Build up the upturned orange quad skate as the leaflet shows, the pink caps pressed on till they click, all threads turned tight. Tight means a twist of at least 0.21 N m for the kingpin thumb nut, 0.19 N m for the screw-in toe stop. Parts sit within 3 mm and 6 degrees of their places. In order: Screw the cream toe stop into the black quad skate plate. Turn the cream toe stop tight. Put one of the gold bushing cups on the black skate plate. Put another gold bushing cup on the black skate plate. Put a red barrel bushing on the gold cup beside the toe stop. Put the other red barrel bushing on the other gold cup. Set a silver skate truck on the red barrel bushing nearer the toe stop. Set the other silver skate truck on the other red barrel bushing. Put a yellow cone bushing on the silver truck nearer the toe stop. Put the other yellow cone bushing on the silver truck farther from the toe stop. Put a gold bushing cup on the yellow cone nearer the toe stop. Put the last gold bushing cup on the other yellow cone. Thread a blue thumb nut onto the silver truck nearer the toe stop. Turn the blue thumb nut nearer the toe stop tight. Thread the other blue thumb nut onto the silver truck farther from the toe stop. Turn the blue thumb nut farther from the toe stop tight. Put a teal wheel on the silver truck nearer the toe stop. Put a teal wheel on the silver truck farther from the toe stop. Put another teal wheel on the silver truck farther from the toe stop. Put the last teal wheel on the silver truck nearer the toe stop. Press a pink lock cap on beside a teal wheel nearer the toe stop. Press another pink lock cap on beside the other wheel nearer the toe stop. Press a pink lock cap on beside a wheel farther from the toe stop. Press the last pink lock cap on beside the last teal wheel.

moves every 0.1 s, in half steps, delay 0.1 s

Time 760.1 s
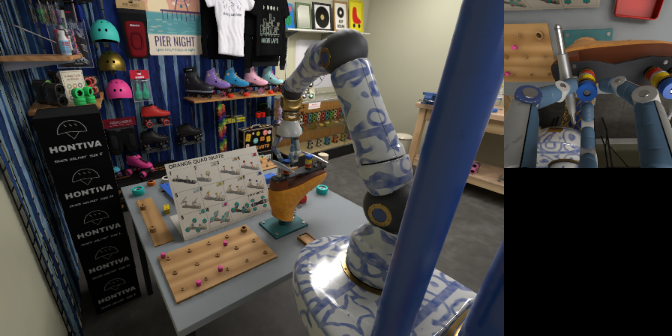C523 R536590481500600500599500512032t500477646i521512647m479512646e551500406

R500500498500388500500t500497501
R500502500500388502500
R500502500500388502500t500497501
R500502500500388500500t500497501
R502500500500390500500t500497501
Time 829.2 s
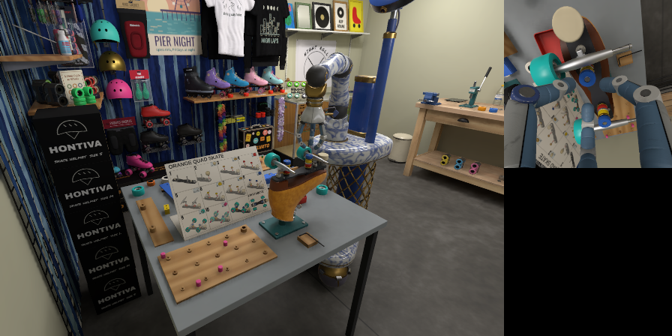C523 R557582496500600500471500404035t500474646i522513646m478512646e600514564

R502538502
R500536502
R500528502
R500520500
R500510500
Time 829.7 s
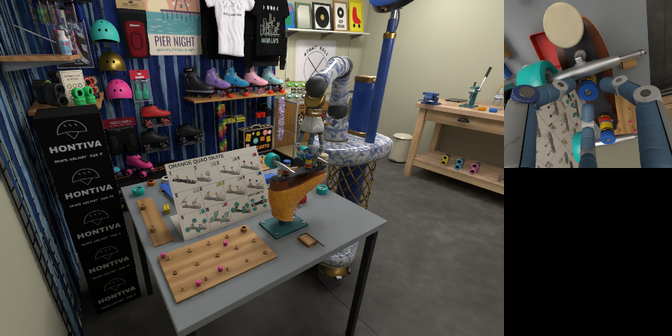C523 R557590496500600500471500404035t500475646i522513646m478512646e600515564

Rt500499501
hold
Rt500498502
Rt500500501i498499500m501499500
R500508498498502500500t500503501i496498500m503498500
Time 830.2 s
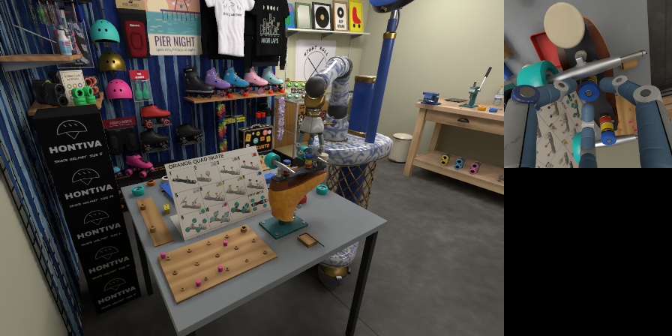C523 R557590496500600501471501404034t500476646i522513646m478512646e600515563

R500508498498506500500m503498501
Rt500503501i496498500m503498501
Rt500502501i496498500m504498500
Rt500497501i501500500m505498500
R502502498500508500500t500499500i498499499m502499499
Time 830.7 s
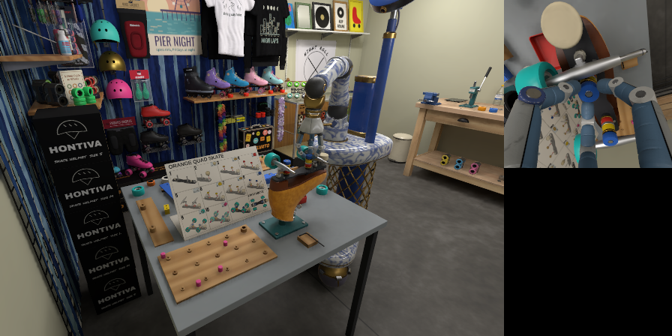C523 R557591496500600500469500405025t500481646i518511647m481511647e600515564

R502502498500548500500t500503499i493496497m507496497
R502502500500590500500t500508497i487493494m512493494
R504502500500612500500t500510496i484492492m513492493
R504502498500616500500i483494492m511490493
R502502496500616500500i481497492m509487493e526510485
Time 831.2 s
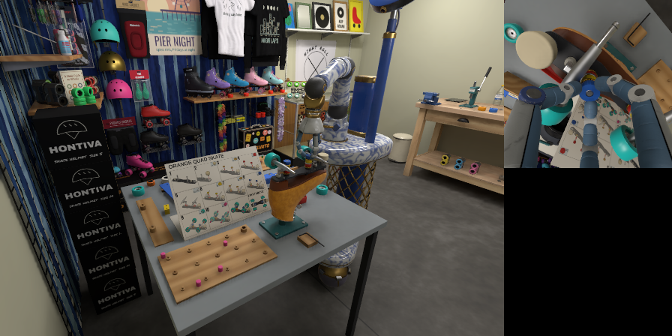C523 R557591496500600500417500444022t500483645i520505646m487514646e602516562

R500502498500618500500i482501493m507482493
R500502498500618502500i481506494m507481493
R498504500500616502500i481510495m507479493
R500504502500618500500i483510496m506478493
R498504502500610500500m508480492
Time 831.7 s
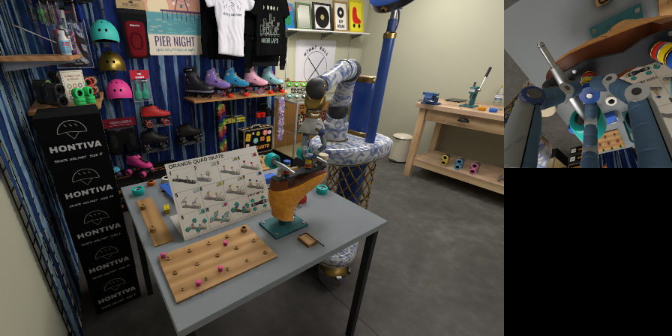C523 R557591495500600500411500546021t500483645i518500644m484515647e608518559

R496504504502570500500i482510495
Rt501508497
R502502502500506500500
hold
Rt500508497i490498496m509490495
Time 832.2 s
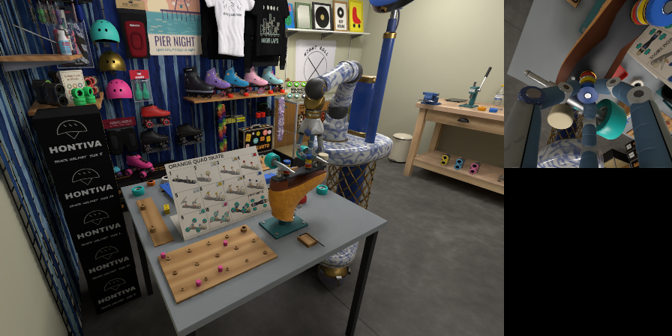C523 R557592496500600500437500578022t500481646i517508646m485512646e609520557

R502504502t500503499i496501499m502495499
Rt500499500i500501500m499500500
Ri500501500m498500500
R502502502t500498500i501502500m497500500
R502494500t500498500m496501501
R502484500t500496500i502502500m494502501
R502466500t500498500i502502500m494501501
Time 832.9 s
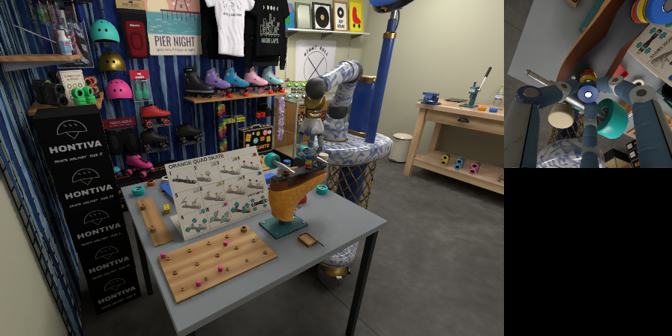C523 R557591496500600500438500578028t500478646i520509646m483514646e609519557

R500454502m497501500
R498468502t500499500i501502500m498499500
R500488500i501502500
Rm499499500
Rt500499500m499499500
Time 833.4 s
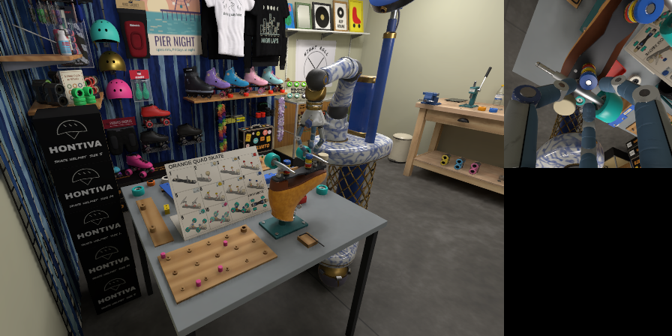C523 R557584496500600500438500578034t500475646i522512646m479514646e609518559

R500498502t500496500i502502500m497501500
R498484504t500491500i507505500m492504500
R494468510t500486500i512507500m488507500
R481460533502500498500t500484500i515509500m485508500
R468462559504500498500t500488500i512507500m488506500
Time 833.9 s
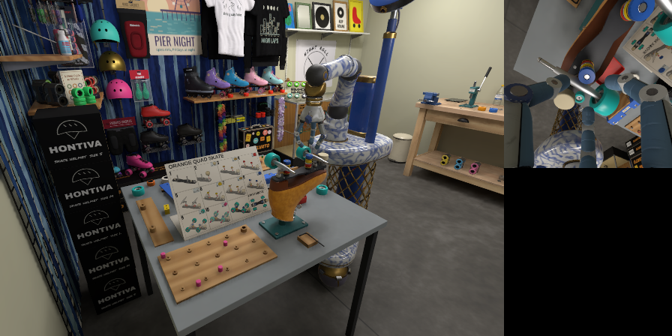C523 R556579498500600500438500578055t500464646i530517647m470518646e608517560

R453478586504500498500
R445498600506500500500e497466538
R443514606506500498500e495472534
R443522606
R441528606504500500500
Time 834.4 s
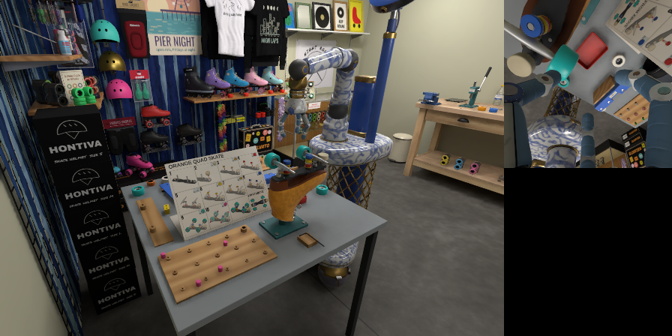C523 R544578523502600504438498578075t500455646i540523647m460523646e607508569

R443532604506500500500
R443536602506500500500
R443536602504500500500
R445540604504500500500
R445542602504500500500
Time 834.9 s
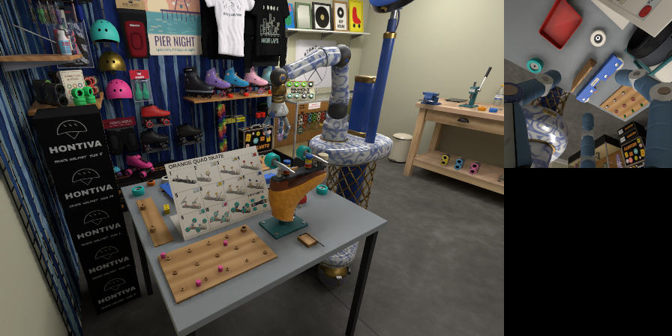C523 R529587552503600507438496578075t500455646i540523647m460523646e601504577

R445544600
R447544598502500500500e460512503
R449546596
R453544586502500500500
R462534569
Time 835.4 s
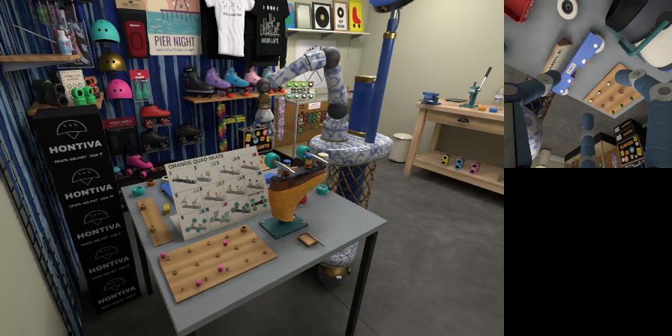C523 R516600579504600509438496578075t500455646i540523647m460523646e590506580

R475524547
R489512524502500502500
R496504508
R500500500
hold
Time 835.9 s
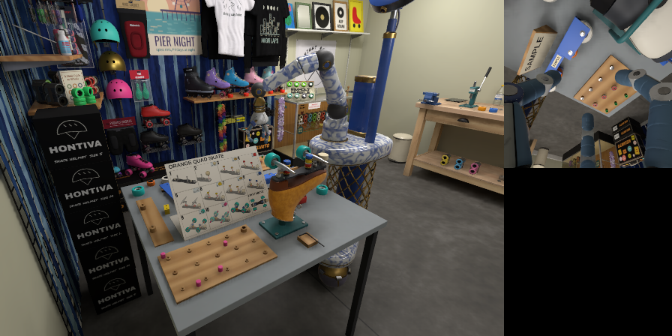C523 R512604588504599510437495578075t500455646i540523647m460523646e583508582

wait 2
B500499500
B498496502
B496493505
B495489508
B493485510
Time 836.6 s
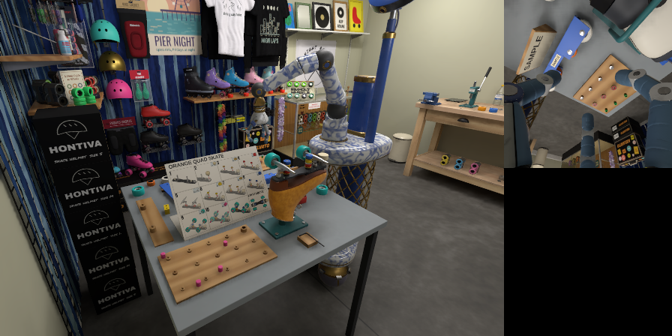C523 R512604589504599510437494577075t500455646i540523647m460523646e584508583

B491481512
B489478514
B488475516
B487471518
B485468520
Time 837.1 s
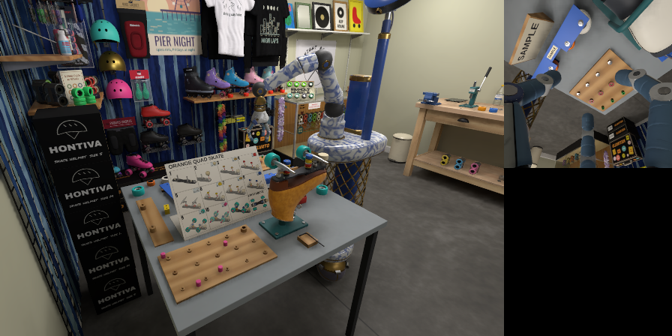C523 R513604595503599510433494574075t500455646i540523647m460523646e585508592

B484465523
B483463524
B482460525
B480457527
B479456529
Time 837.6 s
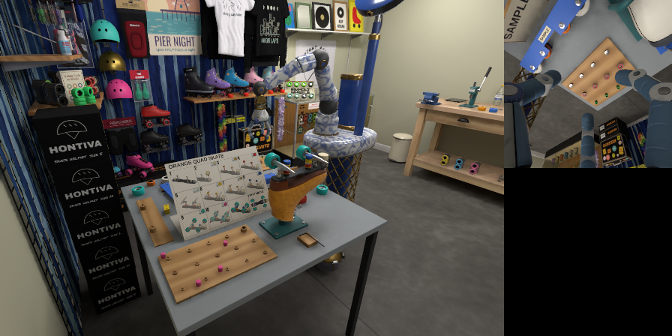C523 R513604605502599511427494568075t500455646i540523647m460523646e585508609

B479454529
B479453530
B478452531
B478451531
B477450532
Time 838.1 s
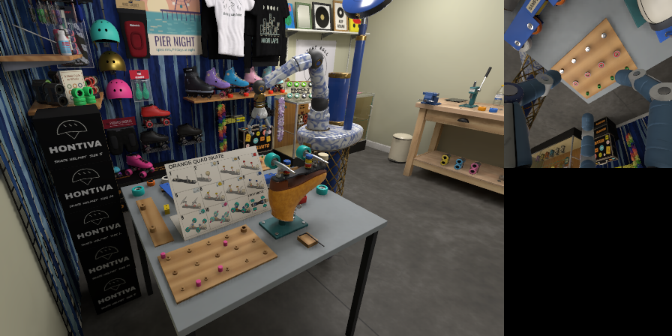C523 R512604620501599511420495560075t500455646i540523647m460523646e583508631

B477450532
B478451531
B478451531
B478452531
B478453530
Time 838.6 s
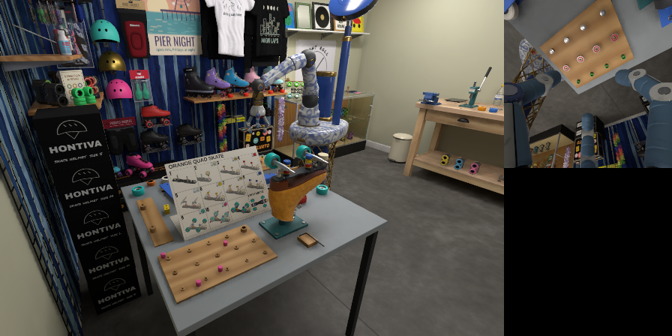C523 R509604634500599511413494550075t500455646i540523647m460523646e578508655

B479454529
B480456528
B481458527
B482461526
B483463524
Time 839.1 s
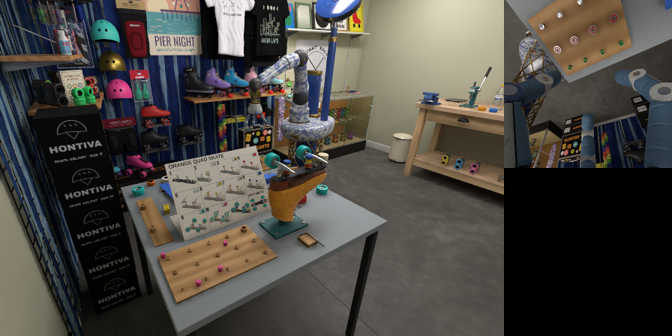C523 R505604647499599511408495540075t500455646i540523647m460523646e571508675

B484465522
B485468520
B486471518
B488475516
B490478514
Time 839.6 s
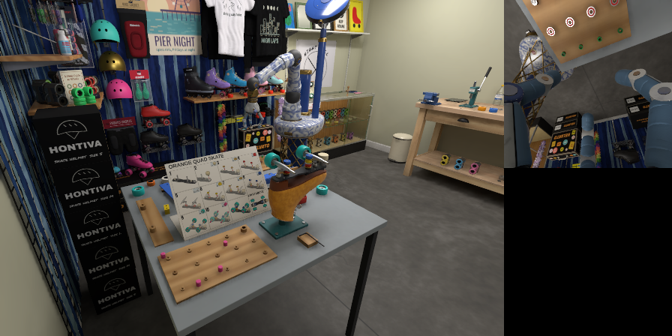C523 R500604657498599511405495532075t500455646i540523647m460523646e564508690

B492482512
B493485510
B494489507
B496493504
hold
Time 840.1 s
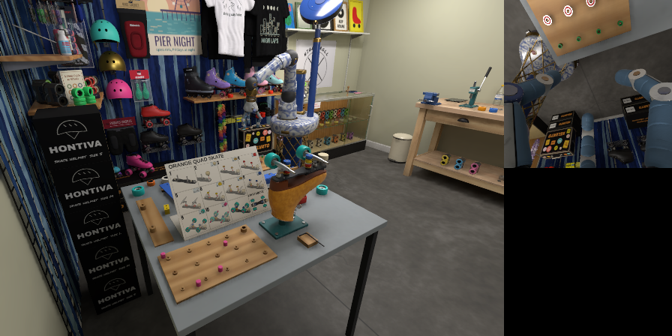C523 R498604661497599510404495528075t500455646i540523647m460523646e561508697

hold
hold
hold
hold
B501498502
